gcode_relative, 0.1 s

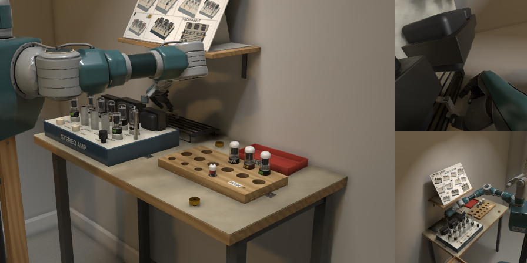R 740 -77 886, 59 -17 -79, 35 93 6, 21, tips 15 21 125, 15 72 126, 6 44 74, -10 40 66, -22 39 60. Base. Camera -825 -877 1361, 87 38 -31, 40 -92 1

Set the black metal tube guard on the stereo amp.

G91 G1 X0.6 Y-0.7 Z-0.4 A0.1 B0.4 C0.0 S21.6
